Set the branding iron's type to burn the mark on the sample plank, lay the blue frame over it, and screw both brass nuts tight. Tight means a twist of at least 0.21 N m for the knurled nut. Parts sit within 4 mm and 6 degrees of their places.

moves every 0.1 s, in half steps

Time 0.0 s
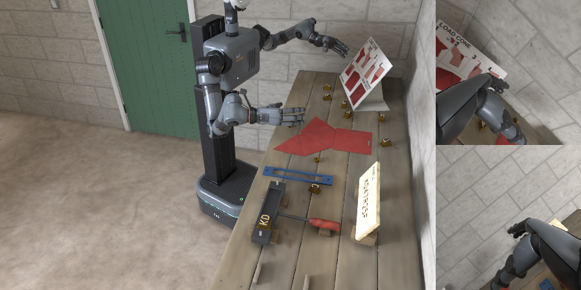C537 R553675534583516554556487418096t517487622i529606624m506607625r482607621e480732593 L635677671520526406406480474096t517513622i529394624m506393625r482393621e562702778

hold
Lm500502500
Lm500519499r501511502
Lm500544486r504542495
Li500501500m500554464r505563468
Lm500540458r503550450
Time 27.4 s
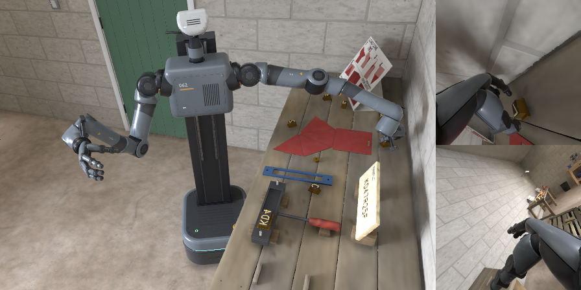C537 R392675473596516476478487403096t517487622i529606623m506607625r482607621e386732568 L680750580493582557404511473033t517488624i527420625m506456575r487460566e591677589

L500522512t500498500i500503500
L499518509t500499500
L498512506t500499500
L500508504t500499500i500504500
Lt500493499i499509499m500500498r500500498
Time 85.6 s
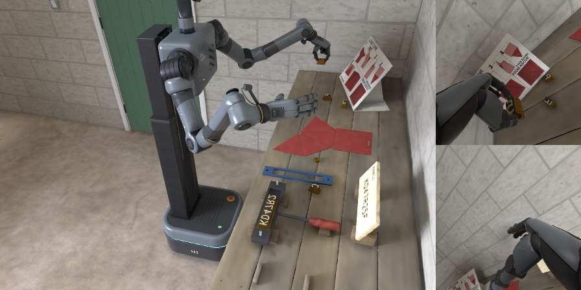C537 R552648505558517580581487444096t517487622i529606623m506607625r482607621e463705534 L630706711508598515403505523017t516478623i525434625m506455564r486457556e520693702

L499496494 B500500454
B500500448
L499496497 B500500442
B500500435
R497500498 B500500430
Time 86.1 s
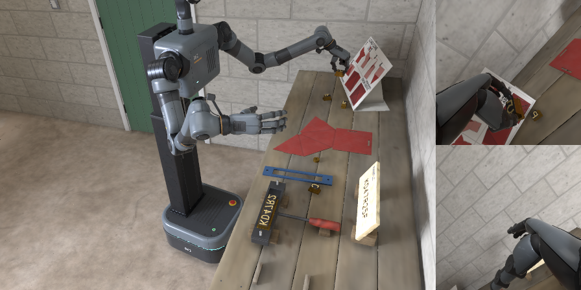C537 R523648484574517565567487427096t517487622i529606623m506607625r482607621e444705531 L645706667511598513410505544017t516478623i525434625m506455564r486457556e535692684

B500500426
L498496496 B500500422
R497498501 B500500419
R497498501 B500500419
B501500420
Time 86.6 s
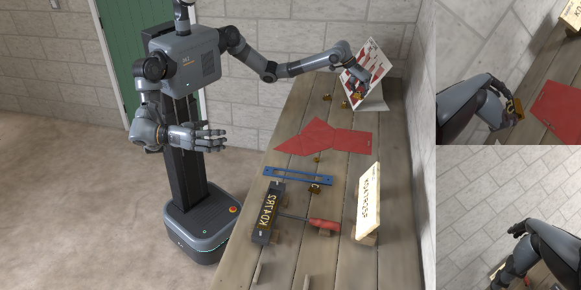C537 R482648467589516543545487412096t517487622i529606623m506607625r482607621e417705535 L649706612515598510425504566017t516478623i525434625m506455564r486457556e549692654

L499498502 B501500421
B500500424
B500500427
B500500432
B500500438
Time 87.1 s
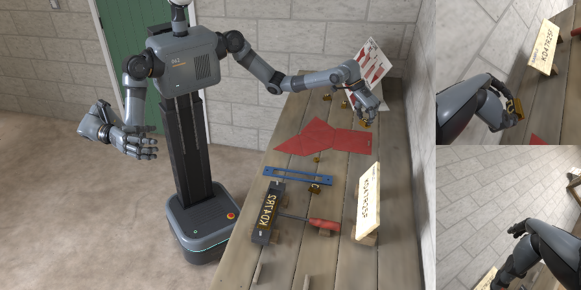C537 R432648463598516514516487402096t517487622i529606623m506607625r482607621e393705547 L636706549517598505449504586017t517478623i525434625m506455564r486457556e553693623

L501498503 B500500445
R502500501 L501498503 B500500452
B500500460
R502498501 L501496503 B500500469
R502498501 B500500478
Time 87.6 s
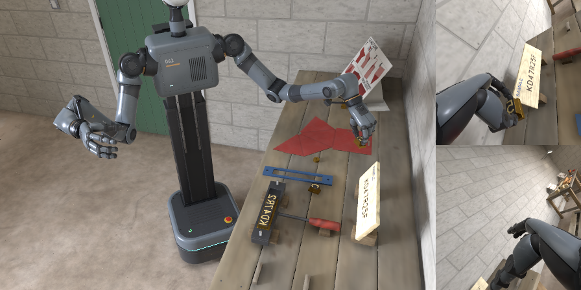C537 R407648467599516498500487401096t517487622i529606623m506607625r482607621e380705557 L621706520518598502463505593017t517478623i525434625m506455564r486457556e552693604

L502498504 B500500486
R504500500
hold
L501498503
hold
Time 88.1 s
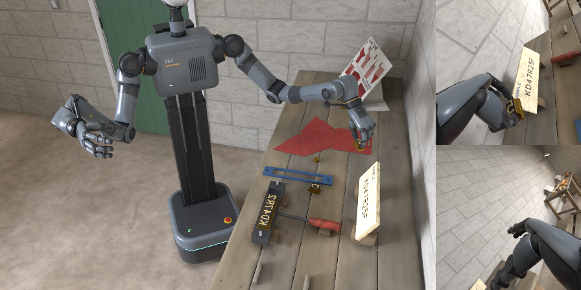C537 R405648468599516496498487401096t517487622i529606623m506607625r482607621e379705558 L620706517518598502465505593017t517478623i525434625m506455564r486457556e551693602

hold
hold
L485486498
L467474493500496500500
L441474484500492500500
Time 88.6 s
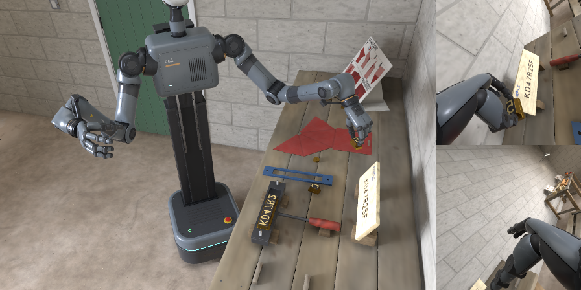C537 R406648468599517496499487401096t517487622i529606623m506607625r482607621e379705558 L615702516518598502463505593017t517478623i525434625m506455564r486457556e550693602

L417480478500488500500
L405488475500484500500
L406494473500480500500
L406500473499474502500
L404506472499470502500
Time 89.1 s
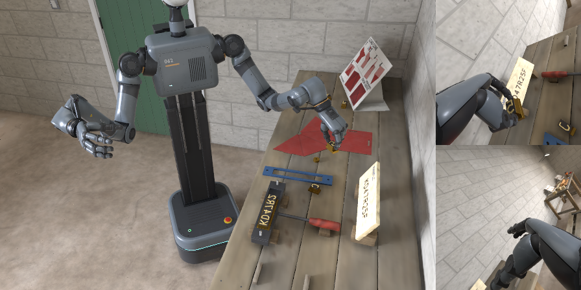C537 R405648468599516496498487401096t517487622i529606623m506607625r482607621e379705558 L590701509517598505445505583017t517478623i525434625m506455564r486457556e540700599

L407510475502468501500
L413512476502468501500
L418516476500466500500
L424520478500466500500
L430522480499468502500
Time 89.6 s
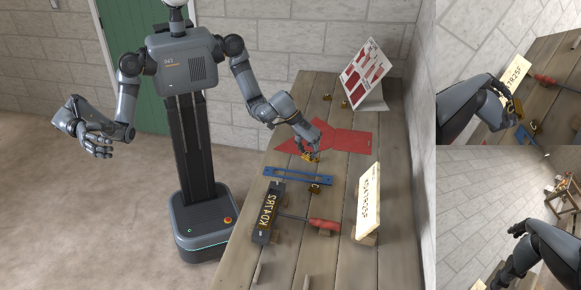C537 R405648468599516496498487401096t517487622i529606623m506607625r482607621e379705558 L567706503515598510422506562017t517478623i525434625m506455564r486457556e527703591

L432526481501468503500e473498476
L432530481502466501500e484494476
L436534481500466500500e474494474
L438540482500466500500
L435548483502468501500
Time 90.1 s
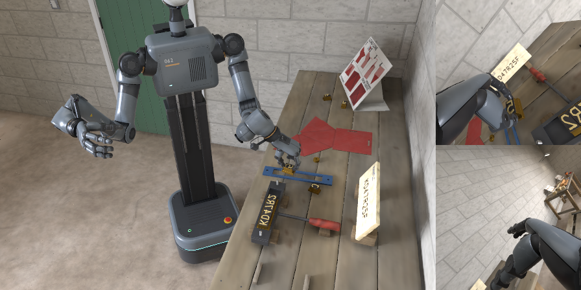C537 R405648468599516496498487401096t517487622i529606623m506607625r482607621e379705558 L548716498511598514406506533017t517478623i525434625m506455564r486457556e519703584

L440560483502470501500
L446566485500474500500
L461556490500484500500
L478540493
L489524498
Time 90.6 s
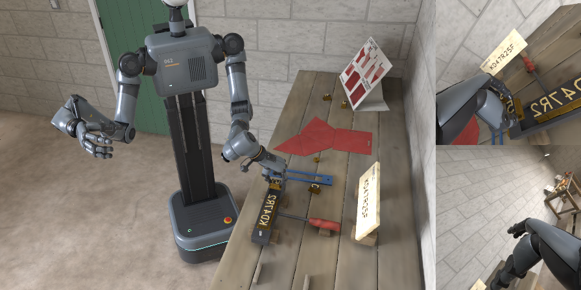C537 R405648467599516496498487401096t517487622i529606623m506607625r482607621e379705559 L538730495509598516402506518017t517478623i525434625m506455564r486457556e509702580

L497512501499500502500
L498504499
L498500499
hold
L499498502
hold
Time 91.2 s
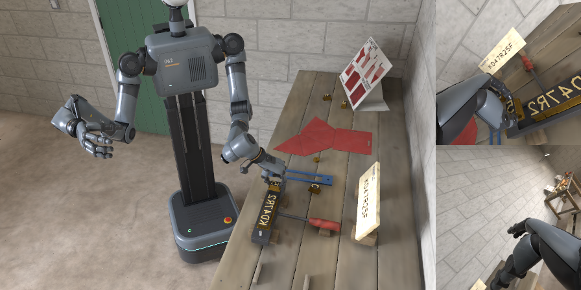C537 R405648467599516496498487401096t517487622i529606623m506607625r482607621e379705558 L537732495508598516402505518017t517478623i525434625m506455564r486457556e508702580

hold
L500498500498498499500
hold
L500498500500500500500
hold
hold
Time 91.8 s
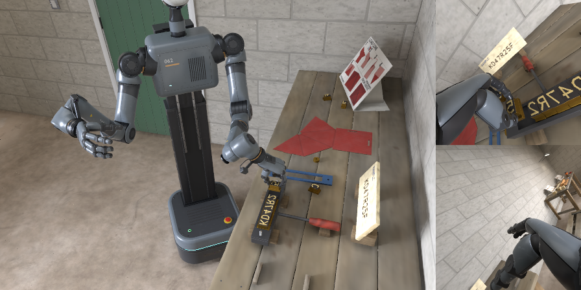C537 R405648468599516496498487401096t517487622i529606623m506607625r482607621e379705558 L537733495509598516402506517017t517478623i525434625m506455564r486457556e508702580

L499502502
L498506503
L498510503503500499500
L496510502
L497508501
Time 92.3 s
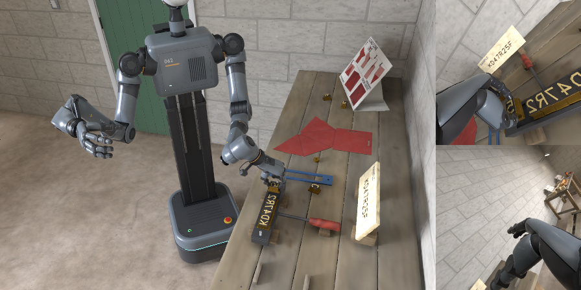C537 R405648468599516496498487401096t517487622i529606623m506607625r482607621e379705558 L537735495509598517402506517017t517478623i525434625m506455564r486457556e508702581

L497508501
L497508501
L497510501
L498510499
L498508499
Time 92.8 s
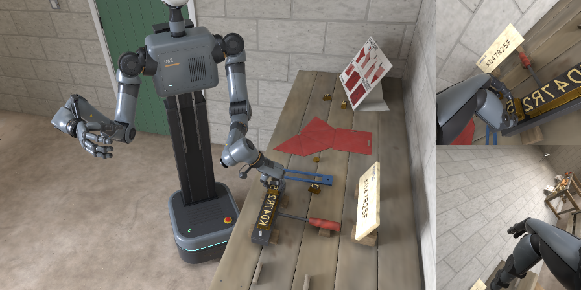C537 R405648468599516496498487401096t517487622i529606623m506607625r482607621e379705558 L536738495509598517402506517017t517478623i525434625m506455564r486457556e508703581

L498508499
L498510499
L498508496
L498506496
L501508498
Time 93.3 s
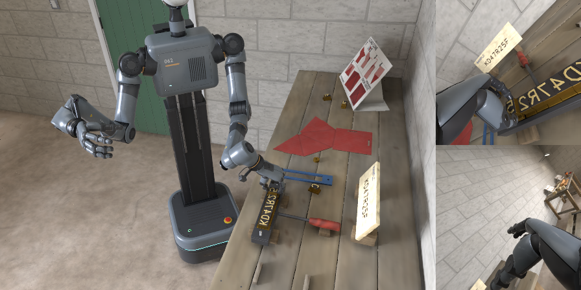C537 R405648468599516496498487401096t517487622i529606623m506607625r482607621e379705558 L536741494509598517402506517017t517478623i525434625m506455564r486457556e507702580

L503508502
L507506504
L503506502
L499506497
L496508495
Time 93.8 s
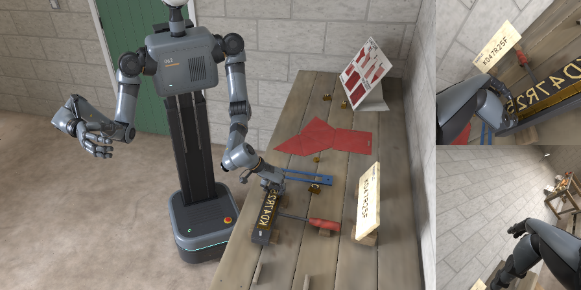C537 R405648468599516496498487401096t517487622i529606623m506607625r482607621e379705558 L536743494509598517402506517017t517478623i525434625m506455564r486457556e507703581

L498508496
L498504499
L500502500
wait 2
L500504500t502489498i499510497
Lt501497500i500503500
Lt500501500i500499500
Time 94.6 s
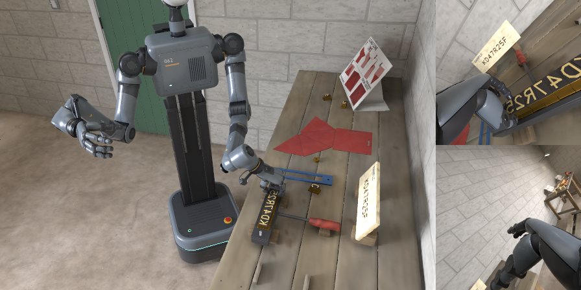C537 R405648468599516496498487401096t517487622i529606623m506607625r482607621e379705559 L536744494509598517402506517018t516478623i525433625m506455564r486457556e507702580

Lt500501500i500499500
Lt500502500i500499500
Lt500502500i500498500
Lt501506500i501492500m500501502r500501502
Lt501511500i501487500m500501506r500501505
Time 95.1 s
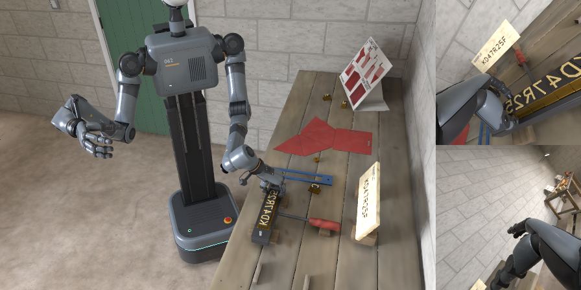C537 R405648468599516496498487401096t517487622i529606623m506607625r482607621e379705558 L536745494509598517402506517022t516481623i526431625m506455564r486457556e507702580

Lt501515500i502483500m500500506r500502506
Li501487500m500500506r500502506
Lt500506500m500500505r500501505
Lm500500504
Lr500500502
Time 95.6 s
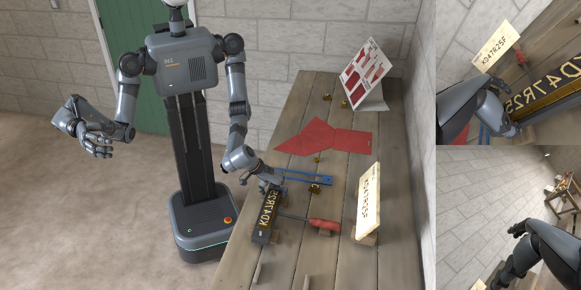C537 R405648468599516496498487401096t517487622i529606623m506607625r482607621e379705558 L536745494509598517402506517047t517497623i527412625m506456574r487460566e507702580

Lr500500501
Lm500500501
hold
L500494500
L500480500
L506464506
L524454522496498500500
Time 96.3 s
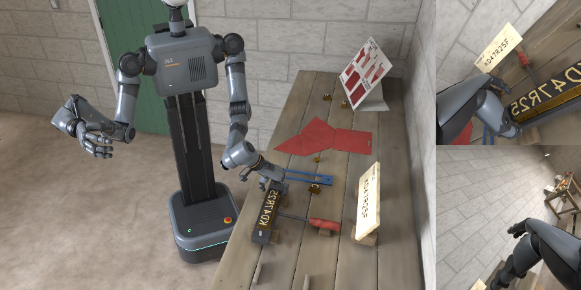C537 R405648468599516496498487401096t517487622i529606623m506607625r482607621e379705558 L537739495509598516402506517047t517497623i527411625m506456575r487460566e507702581

L545452541492496497500e528518534
L564460557491494499500e536522549
L574468566489492498500
L576474571490492496500
L574480573490492496500
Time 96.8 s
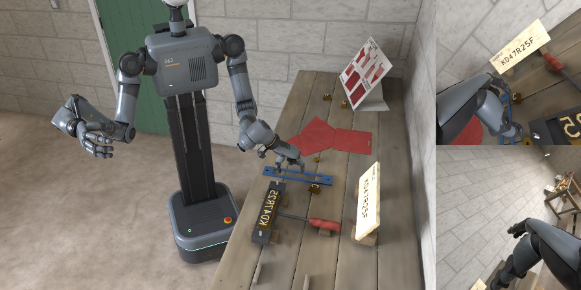C537 R405648468599516496499487401096t517487622i529606623m506607625r482607621e379705558 L555729511510599507401510510047t517497623i527411625m506456575r487460566e515708595

L573484575492492495500
L571486578493494496500
L570490580494494494500
L569492582494492494500e521506568
L566492582496492495500e519502567
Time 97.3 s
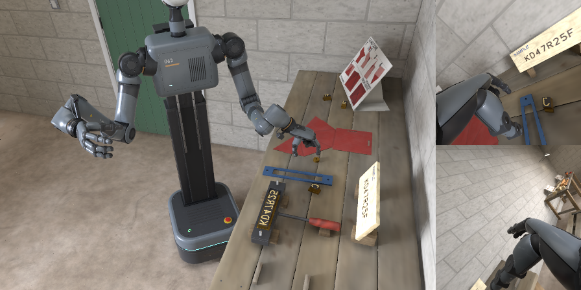C537 R405648468599516496499487401096t517487622i529606623m506607625r482607621e379705558 L575726533514599501401514503047t517497623i527411625m506456575r487460566e521712614

L564492583499492494500e513500565
L561494586499492494500
L559494587499494494500
L557496586500494496500
L557498590502492494500
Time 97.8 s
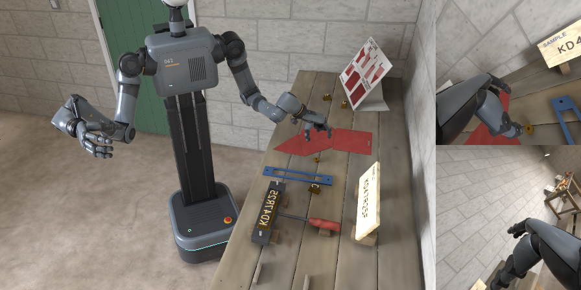C537 R405648468599516496499487401096t517487622i529606623m506607625r482607621e379705558 L592725557519598501402519496047t517497623i527411625m506456575r487460566e522711632

L554498591503494495500e500486564
L551498591502494497500e500484564
L548500592502492497500
L547500594504492498500
L544500594506494499500
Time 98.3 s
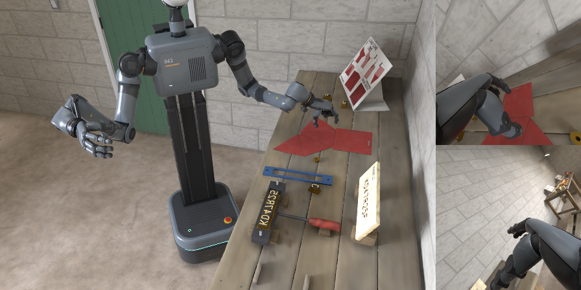C537 R405648468599516496499487401096t517487622i529606623m506607625r482607621e379705558 L606724583521598505403521491047t517497623i527411625m506456575r487460566e521707648

L543502596506494499500
L541504597506494499500e490476550
L538504597506494499500e490474550
L535504598506494502500e488478545
L534506600505494503500e489480540
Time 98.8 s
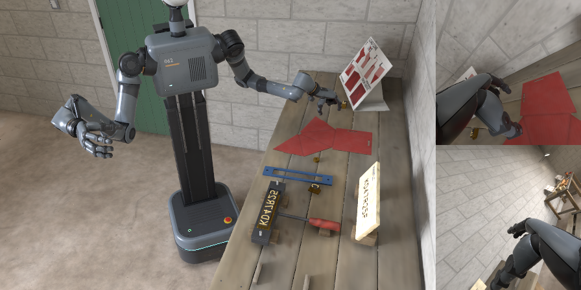C537 R405648468599516496499487401096t517487622i529606623m506607625r482607621e379705558 L616725610520598511403521487047t517497623i527411625m506456575r487460566e518701662

L532506599505494503500e488478537
L531508600505494503500e489476536
L529508601505494503500e490476534
L527510600505494503500
L526510601504496505500
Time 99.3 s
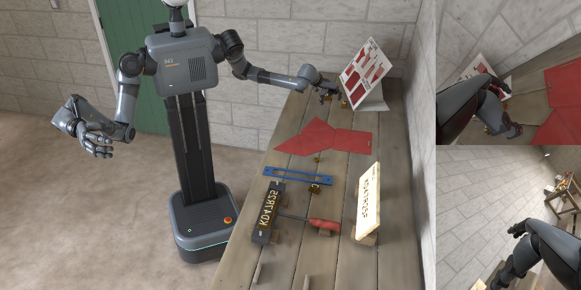C537 R405648468599516496498487401096t517487622i529606623m506607625r482607621e379705558 L624728639515598516403518482047t517497623i527411625m506456575r487460566e515695671

L525512603503496507500
L523512602503496507500
L521514601504496505500e503472525
L521516601503496507500
L520518603500496507500
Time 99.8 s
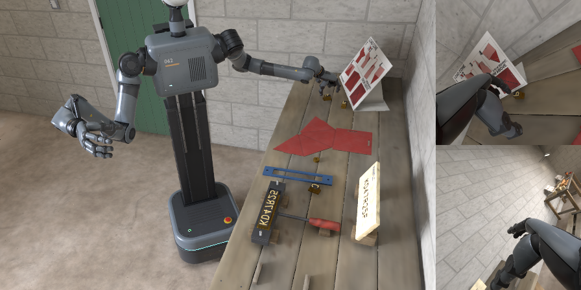C537 R405648468599516496499487401096t517487622i529606623m506607625r482607621e379705558 L630732667507598518403511479047t517497623i527411625m506456575r487460566e515687678

L519522602500496507500
L519526602501496506500
L521530598500496504500
L520534588500496504500
L517530567501498503500
